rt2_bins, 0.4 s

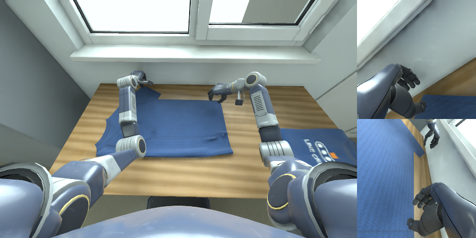R 599 -221 857, 21 0 -98, 40 91 8, 32, tips 15 23 124, 21 70 125, 4 70 125, -12 71 122, -28 73 109. L 744 229 867, 40 0 -92, -92 0 -40, 38, tips 15 -20 124, 21 -73 125, 4 -73 125, -13 -73 121, -28 -75 109. Base. Head 0 56. Camera 105 -1 1388, 56 0 -83, 0 -100 0

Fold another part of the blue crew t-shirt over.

0 130 127 125 128 126 135 184 128 130 128 128 127 128 128 126 128 128 126 128 128 126 128 127 128 125 130 135 121 182 128 124 128 129 134 128 128 133 128 128 133 128 128 133 128 128 128 128 128 128
